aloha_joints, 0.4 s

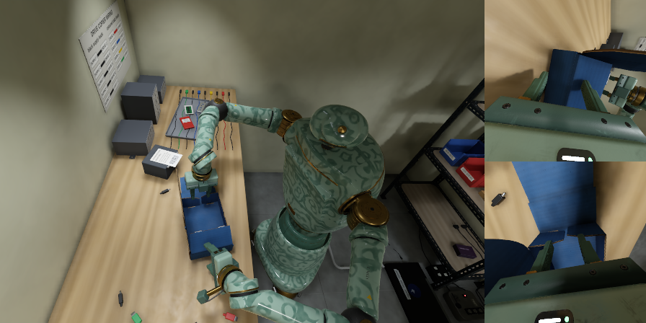R joints 113 28 -90 95 -122 112 126, 547 -111 927, 5 0 -100, -99 10 -5, 48. L joints 92 51 -77 95 -77 60 16, 590 126 924, 17 -79 -59, -7 -61 79, 65. Torso joints 198. Base. Camera 696 425 1714, -34 -60 -73, -91 40 10
[1.613, 0.889, -1.352, 1.664, -1.353, 1.044, 0.277, 0.59, 1.973, 0.494, -1.574, 1.656, -2.129, 1.963, 2.195, 0.43, 0.198, 0.000, 0.000, 0.000]

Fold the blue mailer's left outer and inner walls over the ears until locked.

[1.780, 0.832, -1.523, 1.923, -1.922, 0.878, 0.957, 0.42, 1.951, 0.497, -1.581, 1.660, -2.138, 1.946, 2.204, 0.45, 0.197, 0.000, 0.000, 0.000]
